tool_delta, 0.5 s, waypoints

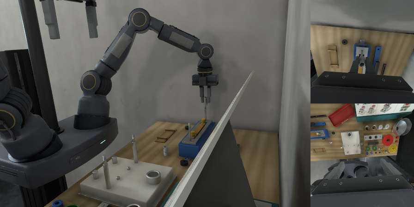R -181 -33 549, 0 100 0, -44 0 -90, 110. L 215 279 1036, 0 100 0, 89 0 -45, 18. Base. Camera 445, -2 26 97, 100 7 0

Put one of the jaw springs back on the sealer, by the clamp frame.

R500500500500500500500 L500500510500500500496 B500500500
